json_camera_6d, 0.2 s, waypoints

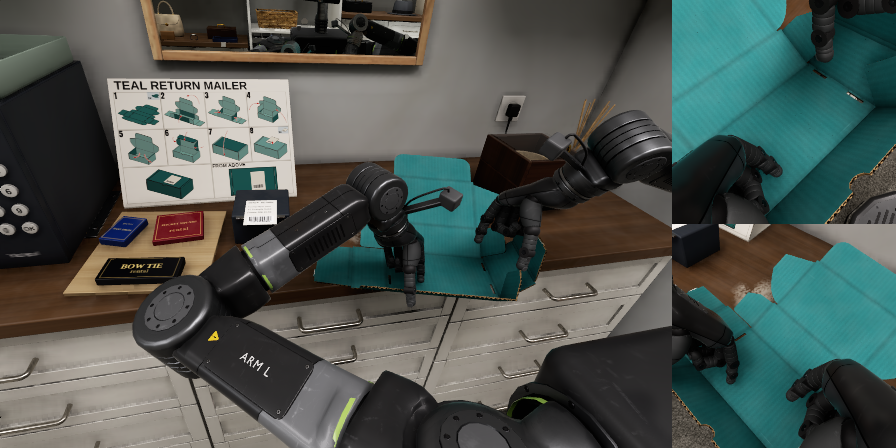R 276 41 583, -28 92 28, -30 -36 88, 59, tips 15 -4 125, 15 97 125, 7 43 74, -10 40 66, -21 39 59. L 146 114 629, 17 97 19, -38 24 -89, 60, tips 15 4 125, 15 -97 126, 6 -44 74, -10 -41 66, -21 -39 60. Base. Camera 485, 6 -81 -58
{"right": {"position": [0.276, 0.041, 0.583], "rotation": [-0.911, -0.159, -0.381, -0.305, -0.362, 0.881], "gripper": 0.059, "thumb": [0.015, -0.004, 0.125], "index": [0.015, 0.097, 0.125], "middle": [0.007, 0.043, 0.074], "ring": [-0.010, 0.040, 0.066], "little": [-0.021, 0.039, 0.059]}, "left": {"position": [0.146, 0.114, 0.629], "rotation": [0.908, -0.082, -0.412, -0.383, 0.240, -0.892], "gripper": 0.060, "thumb": [0.015, 0.004, 0.125], "index": [0.015, -0.097, 0.126], "middle": [0.006, -0.044, 0.074], "ring": [-0.010, -0.041, 0.066], "little": [-0.021, -0.039, 0.060]}, "base": [0.000, 0.000, 0.000]}

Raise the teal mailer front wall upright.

{"right": {"position": [0.248, 0.114, 0.627], "rotation": [-0.914, -0.168, -0.370, -0.285, -0.386, 0.878], "gripper": 0.058, "thumb": [0.015, -0.004, 0.125], "index": [0.015, 0.096, 0.125], "middle": [0.007, 0.043, 0.074], "ring": [-0.010, 0.040, 0.066], "little": [-0.022, 0.039, 0.058]}, "left": {"position": [0.145, 0.113, 0.631], "rotation": [0.908, -0.082, -0.411, -0.383, 0.240, -0.892], "gripper": 0.060, "thumb": [0.015, 0.004, 0.125], "index": [0.015, -0.098, 0.126], "middle": [0.006, -0.044, 0.075], "ring": [-0.010, -0.041, 0.066], "little": [-0.021, -0.039, 0.058]}, "base": [0.000, 0.000, 0.001]}
